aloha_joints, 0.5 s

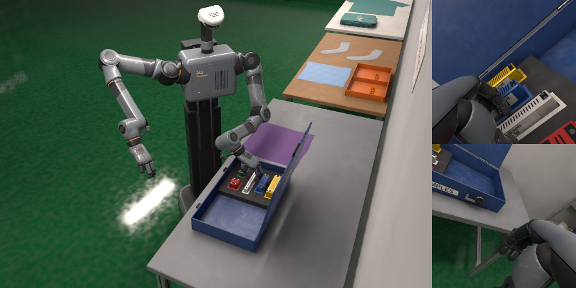R joints 56 118 -91 129 74 -14 22, 452 -424 150, 1 1 -100, 96 26 1, 52, tips 17 13 123, 27 81 125, 6 81 124, -13 40 67. L joints 30 9 -52 86 -14 -105 96, 560 51 63, 6 10 -99, -70 -71 -11, 32, tips 17 -23 124, 26 -71 125, 6 -73 124, -13 -41 66. Torso joints 744. Base. Camera 1791 -504 1237, -77 24 -59, 31 95 -2
[0.530, 0.158, -0.907, 1.496, -0.238, -1.832, 1.677, 0.33, 0.017, -0.023, 0.124, 0.026, -0.071, 0.125, 0.006, -0.073, 0.124, -0.013, -0.041, 0.066, 0.975, 2.061, -1.596, 2.250, 1.284, -0.252, 0.379, 0.54, 0.017, 0.013, 0.123, 0.027, 0.081, 0.125, 0.006, 0.081, 0.124, -0.013, 0.040, 0.067, 0.744, 0.000, 0.000, 0.000]

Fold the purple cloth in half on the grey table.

[0.541, 0.248, -0.841, 1.736, -0.189, -1.923, 1.501, 0.54, 0.017, -0.013, 0.124, 0.027, -0.081, 0.125, 0.006, -0.081, 0.125, -0.013, -0.041, 0.066, 0.993, 1.967, -1.588, 2.225, 1.048, -0.310, 0.663, 0.54, 0.017, 0.013, 0.123, 0.026, 0.081, 0.125, 0.006, 0.081, 0.124, -0.013, 0.040, 0.067, 0.744, 0.000, 0.000, 0.000]
